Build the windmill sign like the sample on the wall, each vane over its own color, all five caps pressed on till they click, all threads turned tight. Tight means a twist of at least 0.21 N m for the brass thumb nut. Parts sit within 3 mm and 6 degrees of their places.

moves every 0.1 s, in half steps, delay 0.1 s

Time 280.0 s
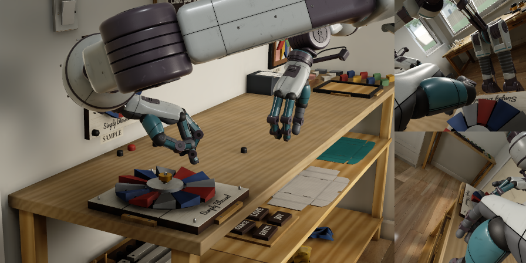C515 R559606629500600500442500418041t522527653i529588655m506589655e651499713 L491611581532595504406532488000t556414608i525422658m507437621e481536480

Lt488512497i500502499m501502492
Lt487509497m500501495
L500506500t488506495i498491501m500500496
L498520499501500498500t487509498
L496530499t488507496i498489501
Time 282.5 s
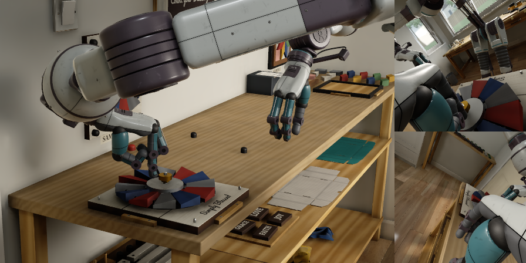C515 R559606629500600500442500418041t522527653i529588655m506589655e651499713 L477618584533594505407533488000t530446600i526441653m508445593e480540489

L528500516
L534500508
L536502495i500499500
L533502483i499498501e504492475
L528504471i499495502
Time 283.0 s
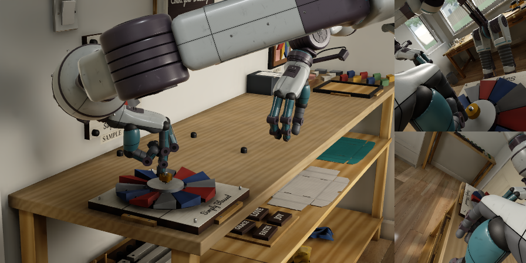C515 R559606629500600500442500418041t522527653i529588655m506589655e651499713 L483618588532595505406533488000t530445600i527447651m508445593e480541490

L520506457
L508510451i499496502
L490512457i499497501
L477512467i499497501
L472512478
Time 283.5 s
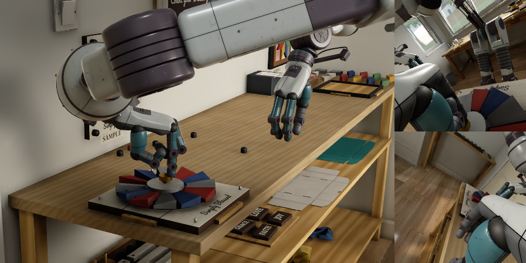C515 R560606628500600500442500418041t522527653i529588655m506589655e651499713 L487617580532595505406533488000t530445600i526439654m508445593e481538483

L467508490i500499500
L465504503i500501500
L468502518i500502499
L475500529i500503499e492500534
L486500535i500502499
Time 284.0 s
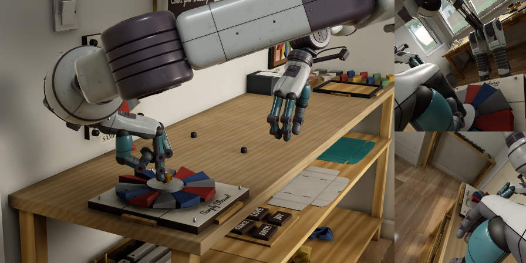C515 R559606628500600500442500418041t522527653i529588655m506589655e651499713 L479618578533594504407533488000t530445600i525436655m508445593e481539484

L497500536i501506499
L510502530
L519500525
L528500516i500501500
L534502506i500499500
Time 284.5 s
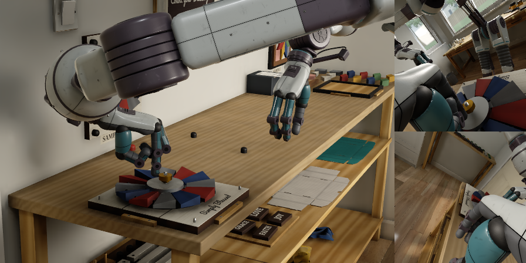C515 R559606629500600500442500418041t522527653i529588655m506589655e651499713 L479618587533594504406533488000t530445600i526442653m508445593e480540491

L535502494i500498501
L533502483i499495502
L529502469e504490468
L519504456
L500502454
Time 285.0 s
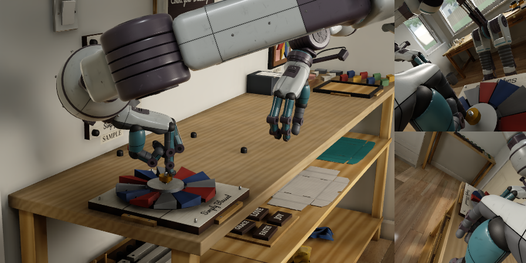C515 R559607629500600500442500418041t522527653i529588655m506589655e651499713 L487618587532594504406533488000t530446600i525437655m508445593e480540488

L486502459
L473502469i501505499
L466502482i501506498
L464500495i501507498
L465500503
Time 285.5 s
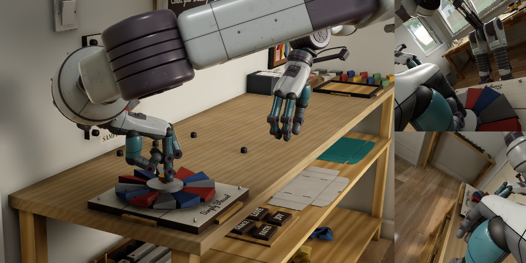C515 R559606628500600500442500418041t522527653i529588655m506589655e651499713 L484618578533594505406533488000t530445600i525437655m508445593e482539482

L471500515i500503499
L475500526
L486500532i500501500e492502534
L497500533i500499500e492500529
L503500525
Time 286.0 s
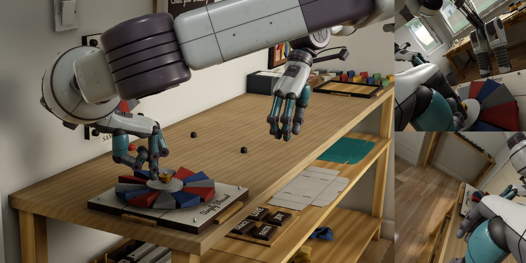C515 R559606629500600500442500418041t522527653i529588655m506589655e651499713 L477619582533594505407533488000t530445600i526441653m508445593e480540488

L505502514
Li500499500
hold
hold
L509498507
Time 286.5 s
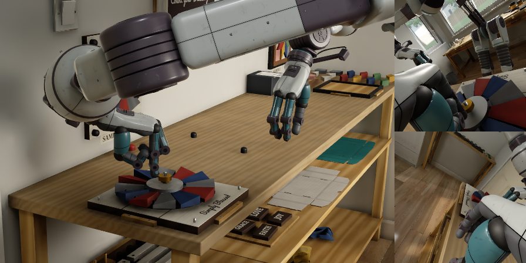C515 R559606629500600500442500418041t522527653i529588655m506589655e651499713 L478619585533594504406533488000t530446600i526441653m508445593e480540491

L522498514i499498501
L533498513
L536500503
L534502488
L531502476
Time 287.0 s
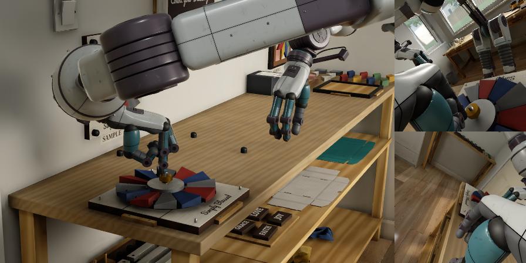C515 R559606629500600500442500418041t522527653i529588655m506589655e651499713 L483618588532595505406533488000t530446600i526441653m508445593e480540490

L523504464
L509504456
L492504458i500504499e504486472
L480504464
L471502475i501506498
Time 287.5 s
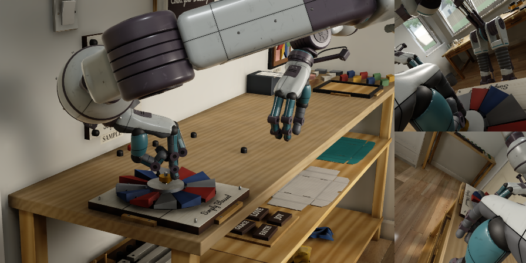C515 R559606628500600500442500418041t522527653i529588655m506589655e651499713 L487618580533594505406533488000t530445600i525434655m508445593e481539483

L465502486i501506498
L463502499
L464502510i501505498
L473500522i501505499
L480500530i500502500
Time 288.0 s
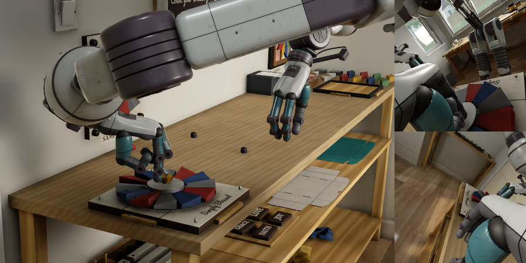C515 R559606628500600500442500418041t522527653i529588655m506589655e651499713 L479619579533594505407533488000t530445600i526441653m508445593e481539484

L492500534i500499501
L504502534
L516500528e497500518
L526500522e497498510
L530500513
